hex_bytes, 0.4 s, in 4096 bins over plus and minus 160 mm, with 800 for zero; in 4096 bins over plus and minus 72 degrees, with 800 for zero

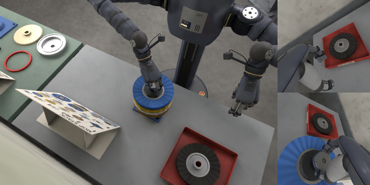R 48 782 512, 0 100 0, 50 0 -87, 43, tips 15 17 124, 24 76 125, 7 76 126, -10 43 56, -22 42 51. L 359 723 371, 0 100 0, 28 0 96, 57, tips 15 -11 124, 24 -82 125, 6 -83 126, -10 -40 66, -21 -40 59. Base. Camera 994, -2 86 51, 100 3 0

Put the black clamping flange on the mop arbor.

80380380C808803BCDB48800800800800800800800800800800800800800800800800800800800800800686800800800800800800800800800800800800800800800800800800
